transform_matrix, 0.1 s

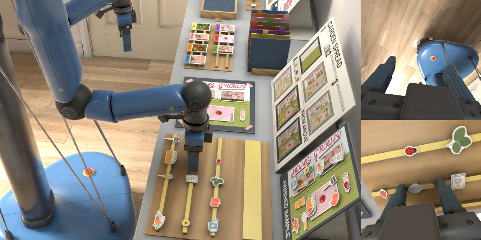R 405 -332 22, 0 0 -100, -34 -94 0, 61. L 301 290 38, 0 0 -100, 0 -100 0, 94. Base. Camera 168 -1175 953, 17 72 -67, 97 -23 0
right matrix: 0.939 -0.344 -0.005 0.405 -0.344 -0.939 0.002 -0.332 -0.005 0.000 -1.000 0.022; gripper: 0.061
left matrix: 1.000 0.000 0.000 0.301 0.000 -1.000 0.000 0.290 0.000 0.000 -1.000 0.038; gripper: 0.094
base: 0.000 0.000 0.000

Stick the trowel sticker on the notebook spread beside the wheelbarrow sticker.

right matrix: 0.939 -0.344 -0.004 0.405 -0.344 -0.939 0.002 -0.332 -0.004 0.000 -1.000 0.023; gripper: 0.042
